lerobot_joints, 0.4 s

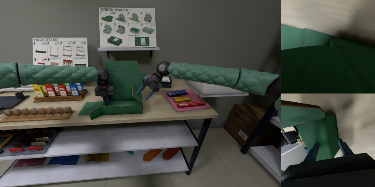R joints 96 45 -93 103 114 -60 53, 785 -75 93, 1 57 -82, 0 -82 -57, 64. L joints 106 39 -111 97 100 -77 56, 822 171 18, 2 0 -100, 1 -100 0, 2. Torso joints 452. Base. Head -5 29. Camera 150 -8 458, 87 -7 -49, -8 -100 0
{"right_j1.pos": 96.5, "right_j2.pos": 44.7, "right_j3.pos": -93.4, "right_j4.pos": 102.7, "right_j5.pos": 114.2, "right_j6.pos": -60.4, "right_j7.pos": 52.9, "right_grip.pos": 59, "left_j1.pos": 106.0, "left_j2.pos": 38.6, "left_j3.pos": -111.2, "left_j4.pos": 97.3, "left_j5.pos": 100.0, "left_j6.pos": -76.6, "left_j7.pos": 56.0, "left_grip.pos": 2, "t1.pos": 451.6, "forward.pos": 0.0, "left.pos": 0.0, "turn_left.pos": 0.0, "pan.pos": -4.7, "tilt.pos": 28.6}

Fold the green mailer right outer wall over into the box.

{"right_j1.pos": 99.6, "right_j2.pos": 40.1, "right_j3.pos": -96.8, "right_j4.pos": 102.8, "right_j5.pos": 107.0, "right_j6.pos": -62.4, "right_j7.pos": 60.1, "right_grip.pos": 56, "left_j1.pos": 105.1, "left_j2.pos": 38.3, "left_j3.pos": -111.5, "left_j4.pos": 96.8, "left_j5.pos": 100.4, "left_j6.pos": -76.6, "left_j7.pos": 55.2, "left_grip.pos": 0, "t1.pos": 450.7, "forward.pos": 0.0, "left.pos": 0.2, "turn_left.pos": 0.0, "pan.pos": -4.7, "tilt.pos": 28.6}
